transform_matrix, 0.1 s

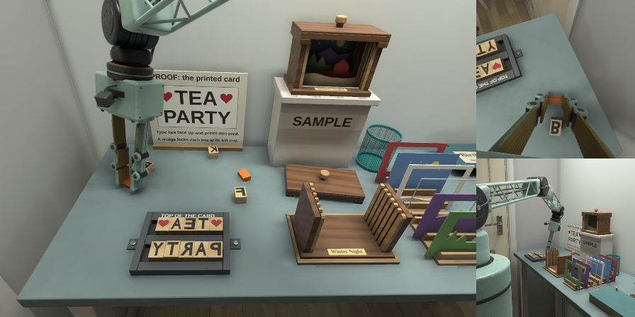R 841 -696 30, 13 22 -97, 86 -50 0, 33. Camera 618 -189 471, -6 -80 -60, -100 4 5
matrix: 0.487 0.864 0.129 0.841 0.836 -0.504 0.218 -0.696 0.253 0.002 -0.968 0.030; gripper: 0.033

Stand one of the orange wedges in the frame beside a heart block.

matrix: 0.487 0.864 0.129 0.841 0.836 -0.504 0.218 -0.696 0.253 0.002 -0.967 0.036; gripper: 0.000
